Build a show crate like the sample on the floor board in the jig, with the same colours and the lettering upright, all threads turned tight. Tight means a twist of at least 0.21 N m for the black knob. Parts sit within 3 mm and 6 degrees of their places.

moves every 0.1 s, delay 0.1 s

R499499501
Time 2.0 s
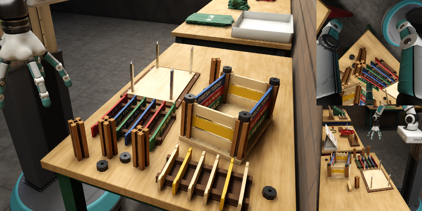C531 R421581410500600500550500586158t500410647i585472647m553573647r447573647l415472647e407433463

Ri502499499l498499499
Ri510497495l490497495
Ri519494489l481494489
Ri518494489l482494489
Ri516495489l484495489
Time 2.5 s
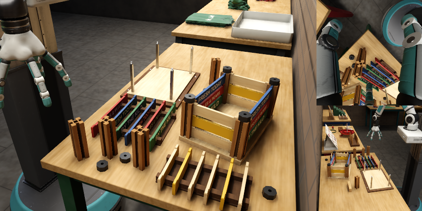C531 R421581410500600500550500586158t500410647i600467639m553573647r447573647l400467639e407432463

Ri513496490l487496490
hold
hold
hold
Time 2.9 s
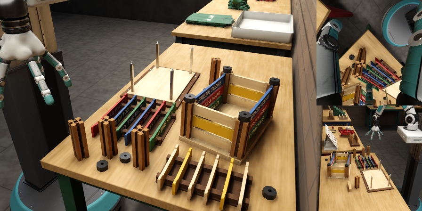C531 R421581410500600500550500586158t500410647i613463629m553573647r447573647l387463629e407432463

hold
R500499501
Re499502504
Re498504507
R499498501e498505508
Re498505508
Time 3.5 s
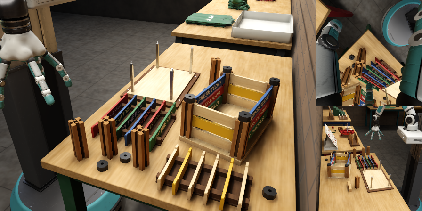C531 R421581410500600500550500586158t500410647i613463629m553573647r447573647l387463629e407434465

Re497506510
Re497508511
Re497509512
Re497510513
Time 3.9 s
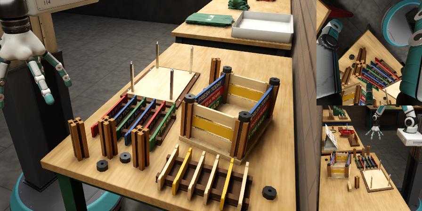C531 R421581410500600500550500586158t500410647i613463629m553573647r447573647l387463629e405437470

Re497511514
Re496512514
Re496512514
Re497512514
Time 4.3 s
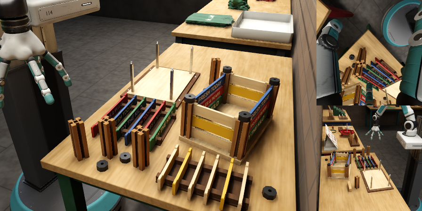C531 R421581410500600500550500586158t500410647i613463629m553573647r447573647l387463629e404442476

Re497513513
Re497513513
Re497514513
Re497514513
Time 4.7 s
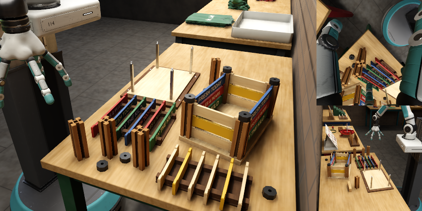C531 R421581410500600500550500586158t500410647i613463629m553573647r447573647l387463629e402448481

Re497515512
Re497514512
Re497513510
R500500501e498511508
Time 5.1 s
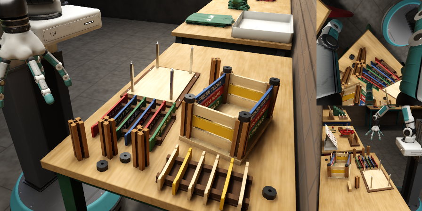C531 R421581410500600500550500586158t500410647i613463629m553573647r447573647l387463629e401454487

Re499509506
Re499507504
R499500500
Re499504502
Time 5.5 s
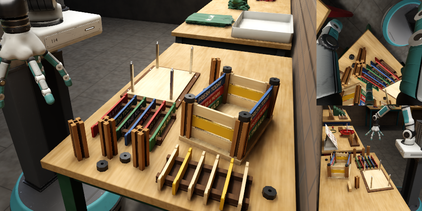C531 R421581410500600500550500586158t500410647i613463629m553573647r447573647l387463629e400457489

hold
hold
hold
hold
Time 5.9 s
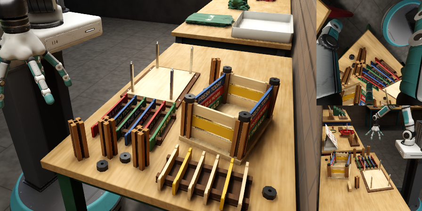C531 R421581410500600500550500586158t500410647i613463629m553573647r447573647l387463629e400458489

R501500501500503500500t500501500m499499500r501499500
R503500501500507500500t500505500m497496500r503496500
R507500501500511500500t500508500m495493500r505494500
R509500501500515500500t500510500m494492500r506492500
